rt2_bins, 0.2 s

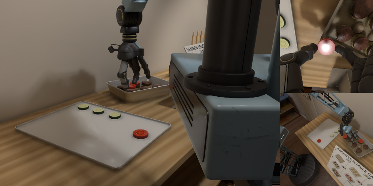R 740 323 99, 3 -2 -100, 87 -49 3, 44, tips 0 -35 176, 30 119 162, 0 33 178, -30 114 165. Camera -339 305 398, 95 -2 -31, -2 -100 2

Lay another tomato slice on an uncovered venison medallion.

0 160 124 128 128 127 148 205 128 128 128 128 128 128 128 128 128 128 128 128
